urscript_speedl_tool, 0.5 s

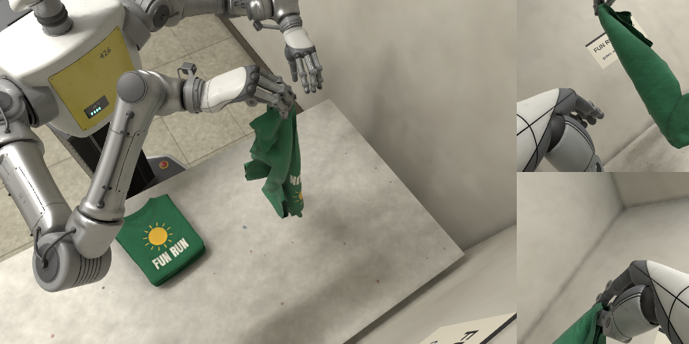R 64 549 432, 86 51 -8, 51 -86 -5, 0, tips 20 55 130, 26 66 137, 5 57 135, -11 54 132. L 147 808 711, 20 83 -53, -29 56 78, 104, tips 9 10 133, 25 -112 135, 7 -113 135, -11 -113 131. Base. Camera 1165, 3 89 46, 100 -3 0

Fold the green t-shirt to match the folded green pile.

speedl(in_tool([0.001, 0.009, -0.004, -0.02, 0.00, 0.00]), a=5) # right
rq_move(255) # right
set_thumb([0.000, 0.000, 0.000]) # right
set_index([0.000, 0.000, 0.000]) # right
set_middle([0.000, 0.000, 0.000]) # right
set_ring([0.000, 0.000, 0.000]) # right
speedl(in_tool([0.002, 0.005, 0.003, 0.03, 0.01, 0.02]), a=5) # left
rq_move(0) # left
set_thumb([0.000, 0.000, 0.000]) # left
set_index([0.000, 0.000, 0.000]) # left
set_middle([0.000, 0.000, 0.000]) # left
set_ring([0.000, 0.000, 0.000]) # left
set_base([0.000, 0.000, 0.000])
